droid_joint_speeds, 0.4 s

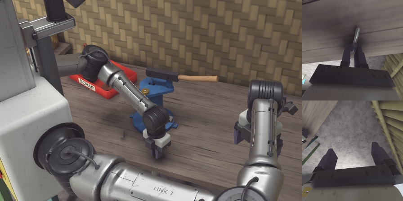R joints 104 71 -93 109 98 -98 39, 461 -401 357, 0 0 -100, 0 -100 0, 94. L joints 72 16 -107 93 69 -70 93, 449 10 27, 1 0 -100, 16 -99 0, 14. Torso joints 308. Base. Camera -169 -809 1083, 47 63 -62, 79 -62 -4

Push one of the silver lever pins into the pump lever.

[0.00, 0.00, 0.00, 0.00, 0.00, -0.01, 0.00, 0.00, 0.37, 0.18, 0.16, 0.28, 0.27, -0.25, 0.23, 0.93, -0.002, 0.000, 0.000, 0.000]
